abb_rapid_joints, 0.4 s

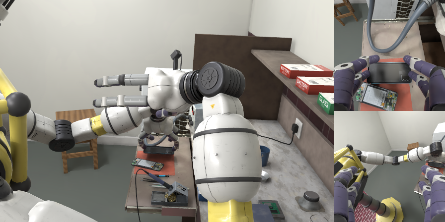R joints 59 37 -21 117 -58 83 -91, 492 -109 568, -20 90 -38, 94 6 -34, 202, tips 29 -117 235, 29 116 235, -29 116 235, -29 -116 235. L joints 50 15 -32 76 5 -105 161, 928 405 82, 32 39 -86, 79 -61 1, 75, tips 29 57 233, 29 -44 233, -29 -80 234, -29 81 234. Torso joints 595. Camera 31 -970 920, 52 77 -37, 84 -55 4
T_ROB_R: MoveAbsJ [58.5,36.6,-21.3,117.4,-58.5,83.2,-91.4], vmax, fine, tool0;
T_ROB_R: g_MoveTo 201.7;
T_ROB_R: Set_thumb [29.5,-116.6,234.6];
T_ROB_R: Set_index [29.5,116.4,234.7];
T_ROB_R: Set_middle [-29.5,116.4,234.7];
T_ROB_R: Set_ring [-29.5,-116.4,234.7];
T_ROB_L: MoveAbsJ [49.7,14.7,-32.0,76.4,5.3,-104.9,160.6], vmax, fine, tool0;
T_ROB_L: g_MoveTo 75.3;
T_ROB_L: Set_thumb [29.5,57.1,233.4];
T_ROB_L: Set_index [29.5,-43.9,232.6];
T_ROB_L: Set_middle [-29.5,-79.7,234.5];
T_ROB_L: Set_ring [-29.5,80.6,234.4];
Set_torso [595.1];

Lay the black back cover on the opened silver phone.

T_ROB_R: MoveAbsJ [58.7,36.6,-21.4,117.3,-58.4,83.3,-91.3], vmax, fine, tool0;
T_ROB_L: MoveAbsJ [43.4,19.1,-33.4,92.6,9.9,-108.3,155.3], vmax, fine, tool0;
T_ROB_L: g_MoveTo 75.1;
T_ROB_L: Set_thumb [29.5,57.7,233.4];
T_ROB_L: Set_index [29.5,-43.5,232.5];
T_ROB_L: Set_middle [-29.5,-60.8,234.3];
T_ROB_L: Set_ring [-29.5,61.7,234.2];
Set_torso [593.7];
